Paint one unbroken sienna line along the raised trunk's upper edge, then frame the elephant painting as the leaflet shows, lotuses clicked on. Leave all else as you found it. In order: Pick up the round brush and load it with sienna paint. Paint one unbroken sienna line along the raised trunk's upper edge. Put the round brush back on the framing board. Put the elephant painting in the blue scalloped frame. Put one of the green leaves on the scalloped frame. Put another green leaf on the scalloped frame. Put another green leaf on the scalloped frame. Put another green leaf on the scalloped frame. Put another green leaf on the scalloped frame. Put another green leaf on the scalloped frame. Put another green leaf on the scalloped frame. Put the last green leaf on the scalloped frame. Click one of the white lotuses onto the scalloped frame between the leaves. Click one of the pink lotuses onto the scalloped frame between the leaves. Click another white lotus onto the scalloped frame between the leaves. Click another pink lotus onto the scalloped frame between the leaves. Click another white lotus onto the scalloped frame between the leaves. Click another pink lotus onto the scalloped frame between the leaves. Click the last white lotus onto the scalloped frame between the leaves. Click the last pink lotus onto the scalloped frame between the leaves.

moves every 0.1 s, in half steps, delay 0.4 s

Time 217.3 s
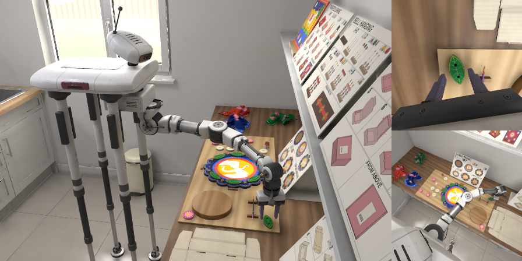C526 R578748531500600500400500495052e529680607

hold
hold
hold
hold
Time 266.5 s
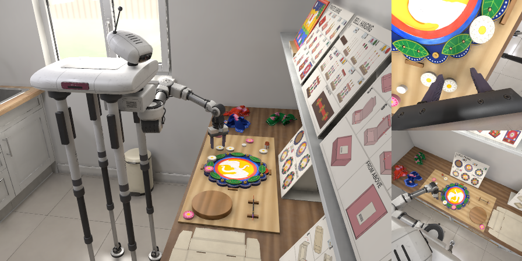C526 R534743689499600500408499461062e455662727

hold
hold
hold
hold
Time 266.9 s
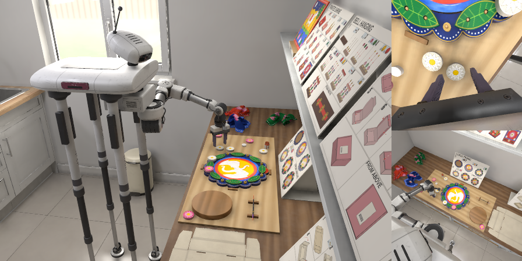C526 R537748699499600500411499455062e455665728

hold
hold
hold
hold
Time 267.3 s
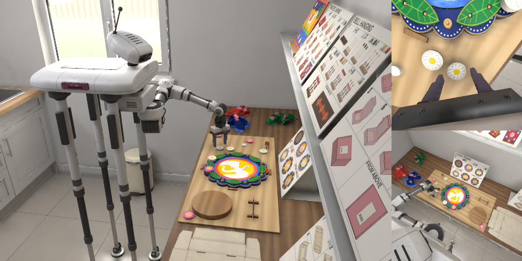C526 R537748700499600500411499455062e455665728

hold
hold
hold
hold
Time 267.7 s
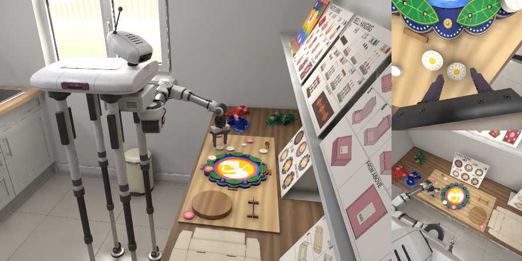C526 R537748700499600500411500455062e455665728

hold
hold
hold
hold
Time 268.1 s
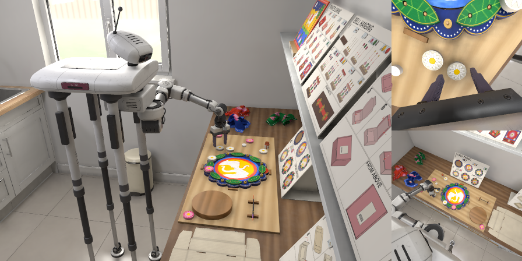C526 R537748700499600500411500455062e455665728

hold
hold
R501512501
R501524501
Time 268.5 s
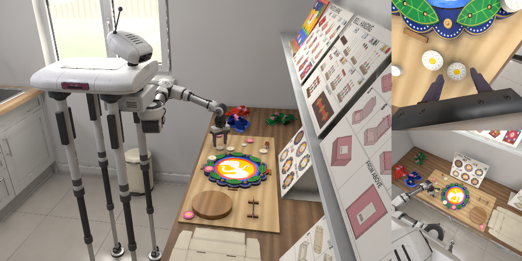C526 R537748700499600500411500455062e455665728

R500532500
R500528500
R500518500
hold
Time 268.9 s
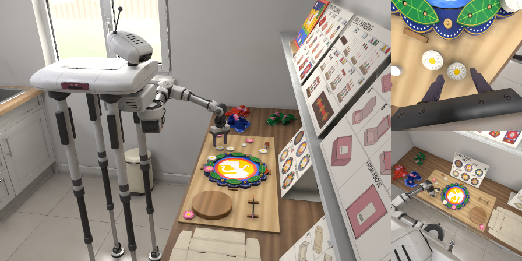C526 R538749700499600500411500455062e455667728

hold
R500500500500500500460
R500500500500500500460
R500500500500500500460
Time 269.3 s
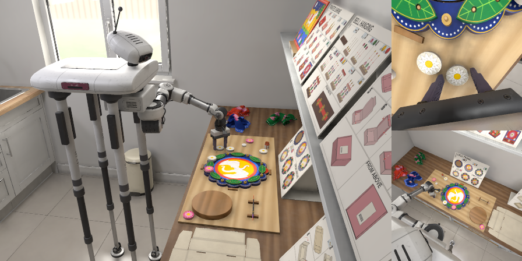C526 R538754700499600500411500455062e456669728

hold
hold
R500500500500500500460
R500498500500500500490
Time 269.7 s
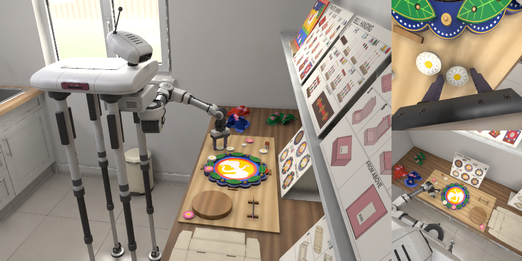C526 R538754700499600500411500455062e456669728

R500484500500500500490
R501468499500500500490
R513450490e509470495
R529442478500498500500e527466491
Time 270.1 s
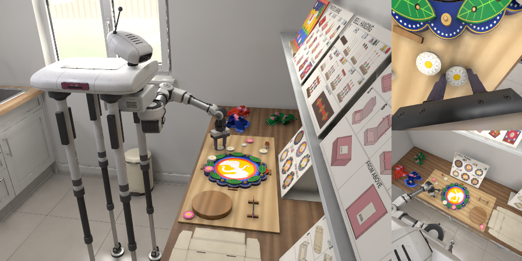C526 R538754700499600500411500455048e456669728

R553456460500496500500e557478487
R572478445500494500500e582496482
R584494437500494500500e592504478
R584498437e597510471
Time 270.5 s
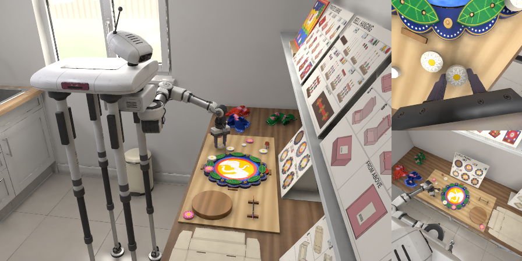C526 R538748699499600500411500455048e456666728

R582500438500496500500e591512468
R582500438499494499500e589508462
R579502438500494497500
R572504445501496499500
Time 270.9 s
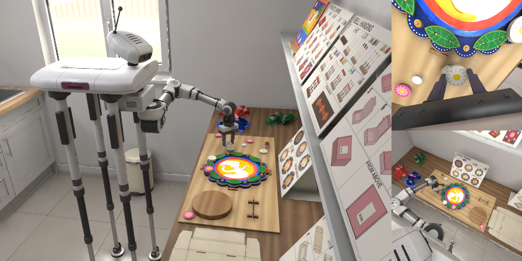C526 R551742689499600500412499452048e470664724

R555510459
R536516474500498500500
R516512488
hold
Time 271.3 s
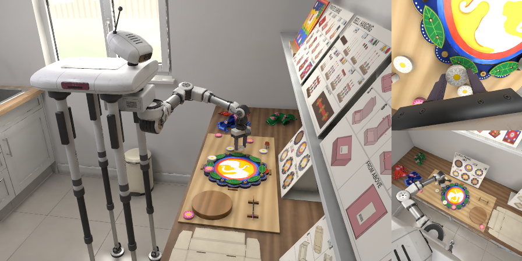C526 R569742675499600500414500449048e492666714

R500500500
hold
hold
hold
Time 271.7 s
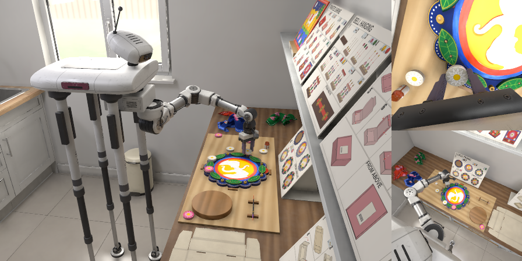C526 R576745670499600500415499448048e497669711

hold
hold
hold
hold
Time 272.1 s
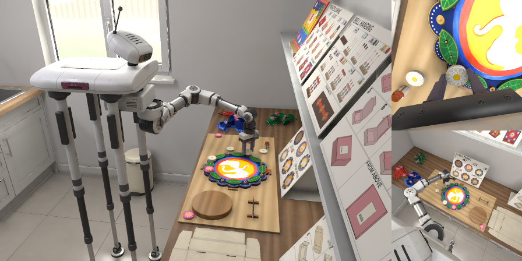C526 R576745670499600500415500448048e497669711

hold
hold
hold
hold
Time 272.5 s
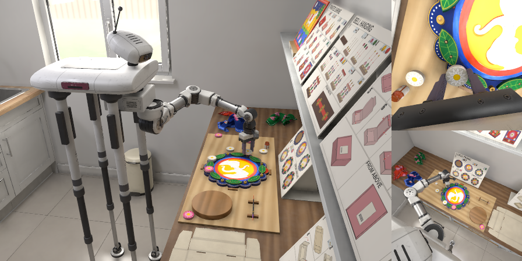C526 R576745670499600500415500448048e497669711

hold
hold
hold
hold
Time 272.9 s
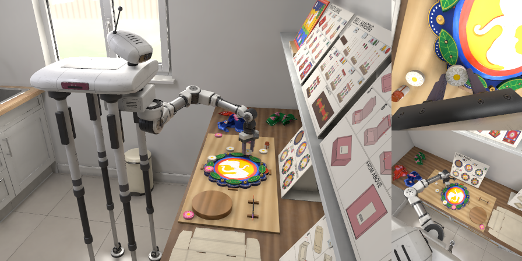C526 R576745670499600500415500448048e497669711

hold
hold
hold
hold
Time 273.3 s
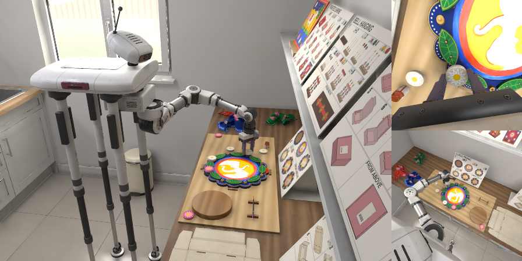C526 R576745670499600500415500448048e497669711

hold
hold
R501508499
R501514499
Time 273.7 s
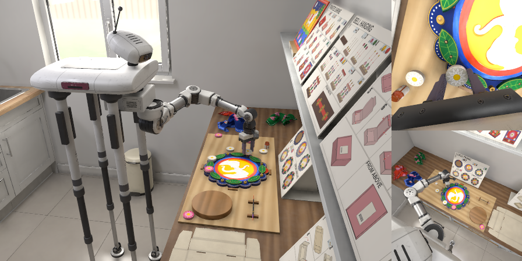C526 R576745670499600500415500448048e497669711

R501518499
R500516500
R500516500
R500516500
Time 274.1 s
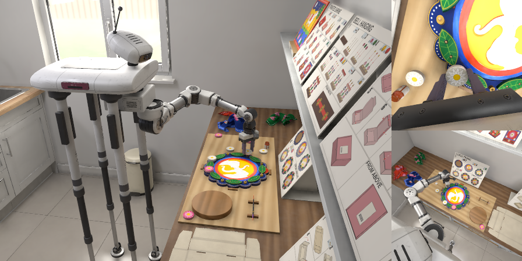C526 R576746670499600500415499448048e498670711

R500520500e500504500
R500524500500500500500e500502500
R500526500e500506500
hold
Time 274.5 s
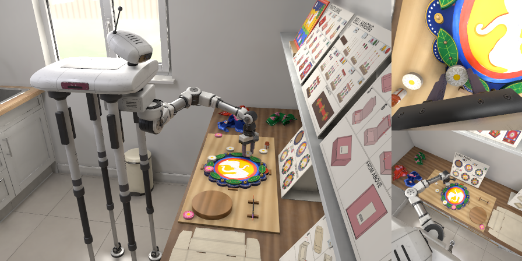C526 R576748670499600500415500448048e498671711

hold
hold
hold
hold
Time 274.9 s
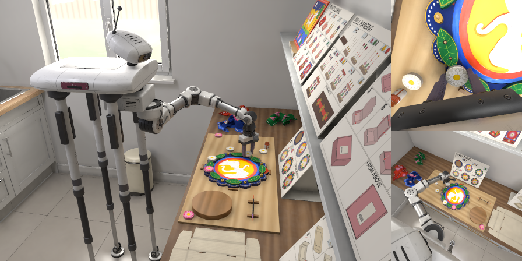C526 R576749670500600500415500448048e498670711

hold
hold
R500508500
R500498500
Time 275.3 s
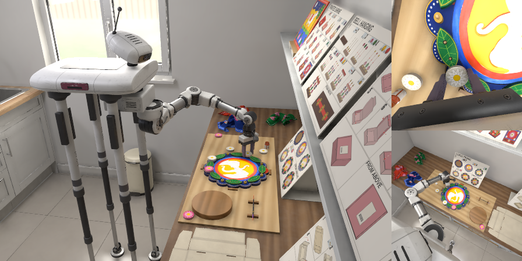C526 R576749670500600500415500448048e498670711

R500496500
hold
hold
hold
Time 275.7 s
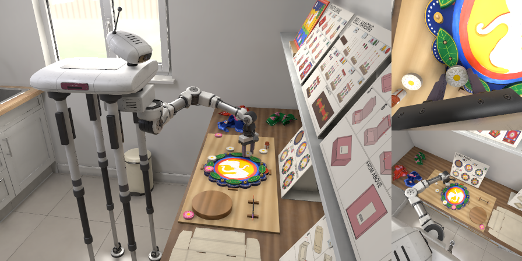C526 R576749670500600500415500448048e498670711

hold
hold
hold
hold
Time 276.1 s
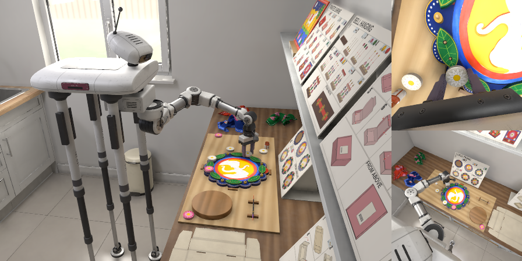C526 R576749670500600500415500448048e498670711

hold
hold
hold
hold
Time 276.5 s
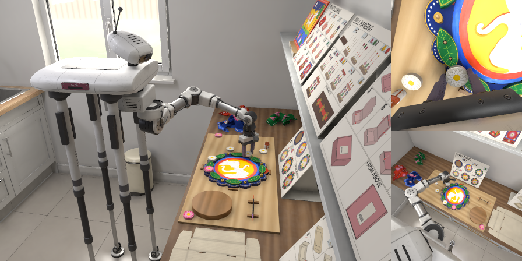C526 R576749670500600500415500448048e498670711

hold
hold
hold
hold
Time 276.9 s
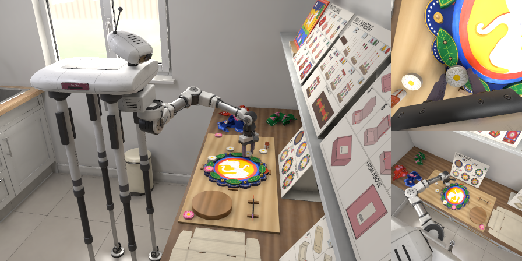C526 R576749670500600500415500448048e498670711

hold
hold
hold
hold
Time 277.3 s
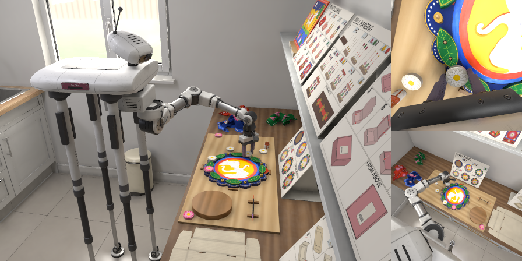C526 R576749670500600500415500448048e498670711

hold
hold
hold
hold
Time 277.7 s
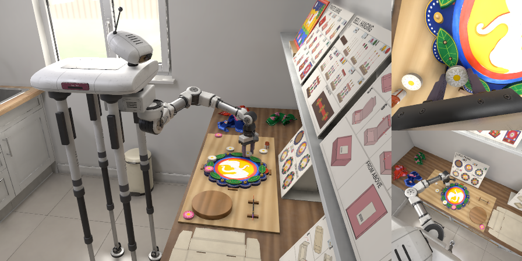C526 R576749670500600500415500448048e498670711

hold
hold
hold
R500500500
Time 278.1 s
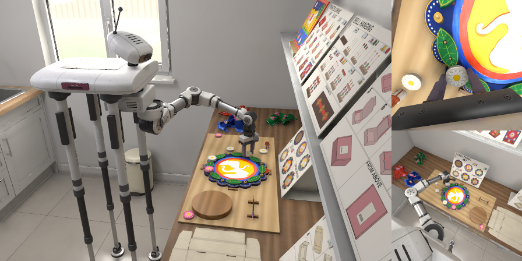C526 R576749670500600500415500448048e498670711

hold
hold
hold
hold
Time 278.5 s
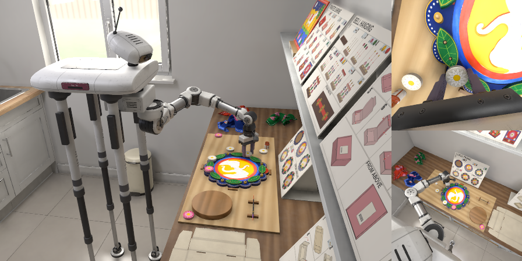C526 R576749670500600500415500448048e498670711

hold
hold
hold
R500500500500500500511
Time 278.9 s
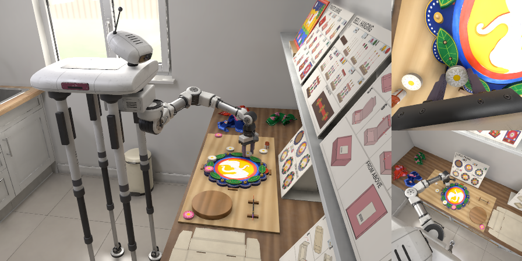C526 R576749670500600500415500448048e498670711

hold
hold
hold
hold
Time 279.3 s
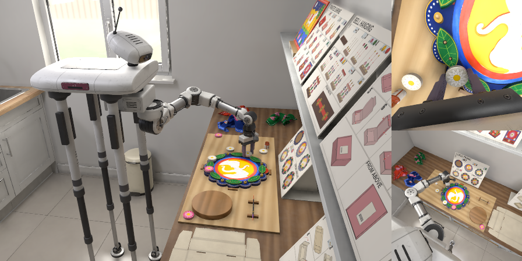C526 R576749670500600500415500448048e498670711

hold
hold
R501486504500502500500
R501468510500504500503
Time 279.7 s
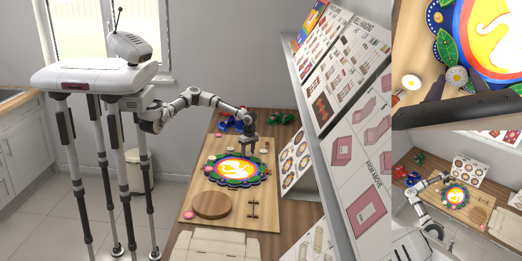C526 R576749670500600500415500448059e498670711

R508464537500512500500
R514476567500524500500e484492510
R519490590500532500500
R520496599500536500500
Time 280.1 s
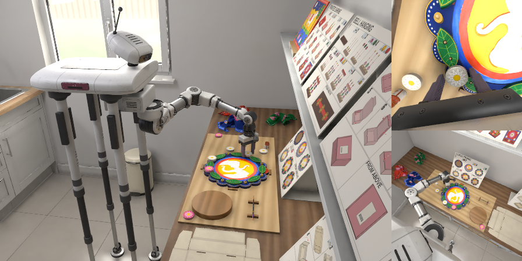C526 R576748670500600500414500448059e498670711

R520500602500538500500e491516508
R522500604500538500500e496514504
R522500604500538500500e503514500
R522502604500538500500e510518496
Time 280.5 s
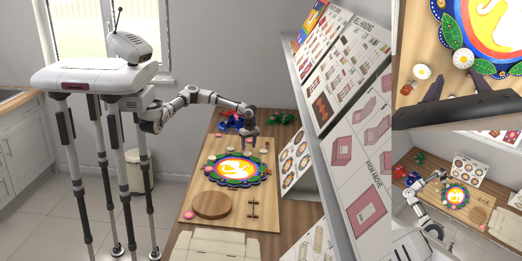C526 R579743681500600500408500461062e495669713

R519508592501532499500e511518495
R517516578501524499500e517522492
R513522560501516499500e514520492
R509526544e517518492
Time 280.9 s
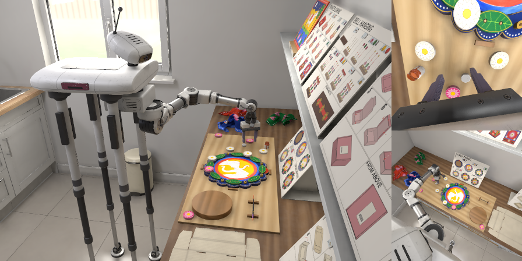C526 R583743702499600499401499487062e494672714

R505520523
hold
hold
hold
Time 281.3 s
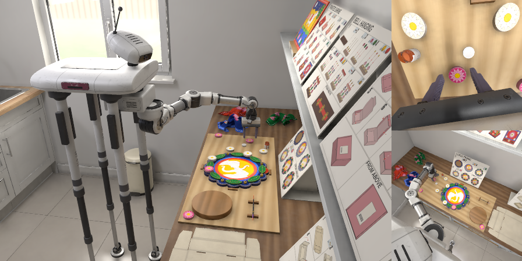C526 R587745719499600499400499505062e497676712

hold
hold
hold
hold
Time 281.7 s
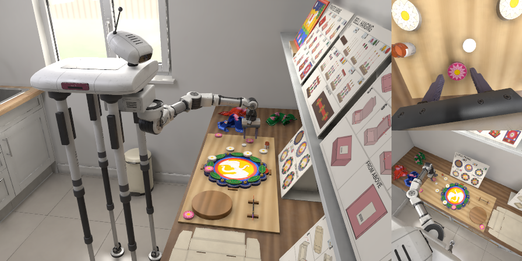C526 R587748721500600500400500506062e498678712

hold
hold
hold
hold
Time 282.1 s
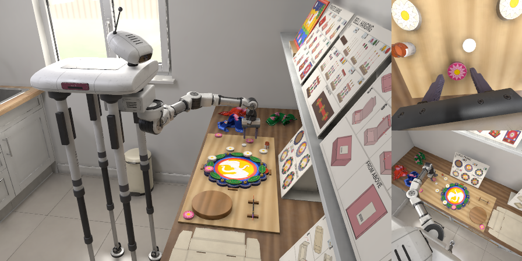C526 R587748721500600500400500506062e498678712

hold
hold
hold
hold
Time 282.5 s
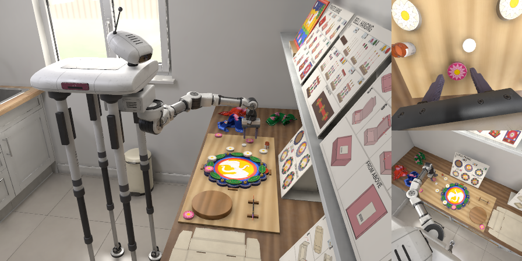C526 R587748721500600500400500506062e498678712

hold
hold
R501512501
R501524501500502500500
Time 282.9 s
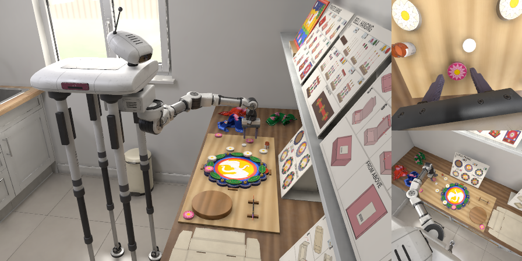C526 R587748721500600500400500506062e498678712

R500532500
R500528500
R500518500
hold
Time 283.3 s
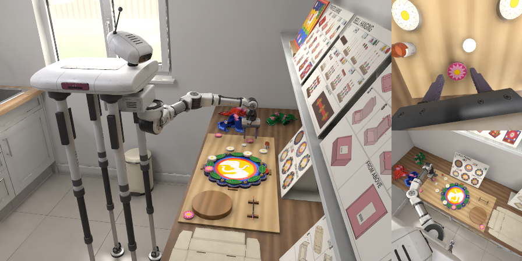C526 R587749722500600500400500506062e498679712

hold
R499500501501500501460
R499500501500500500460
R500500500500500500460
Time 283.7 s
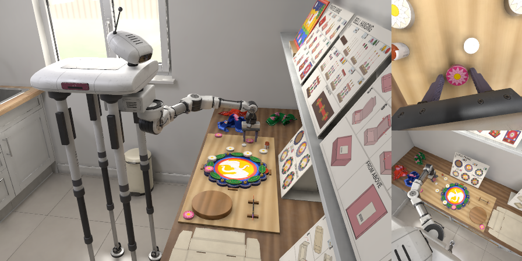C526 R587754722500600500400500506062e498681712

hold
hold
R500500500500500500460
R500498500500500500490
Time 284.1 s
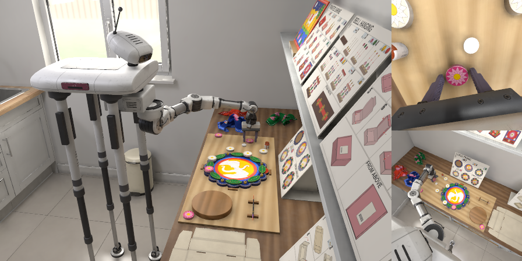C526 R587754722499600500400499506062e498681711

R500482500500500500490
R502464496500500500490
R501446477
R502442453e496464501
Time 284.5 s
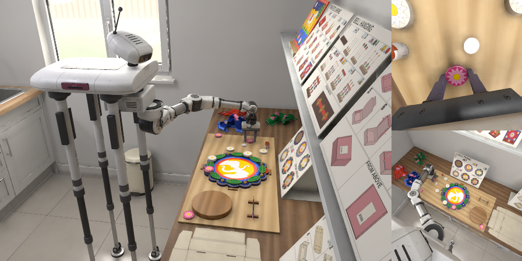C526 R587754722499600500400499506049e498681711

R505458424e503466497
R508482401e509476492
R510498388e516488488
R510500388e519494485
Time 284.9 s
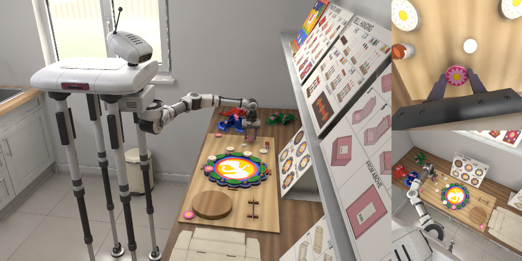C526 R587746719500600500400500506049e497676712

R508500387e523492481
R507500388
R508500390
R508500390e535498470
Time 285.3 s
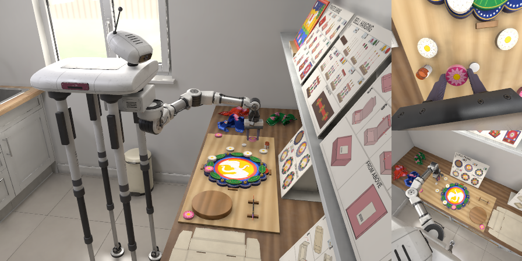C526 R588742702499600501400499506049e499673711

R508500387e538494464
R508500390e538494461
R508502393e536498460
R507504403
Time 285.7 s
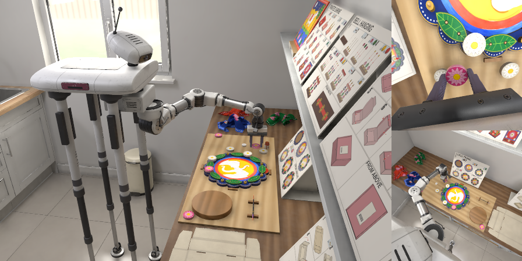C526 R590742677500600501400500506049e506672705

R505510424
R504516449
R502514476
hold
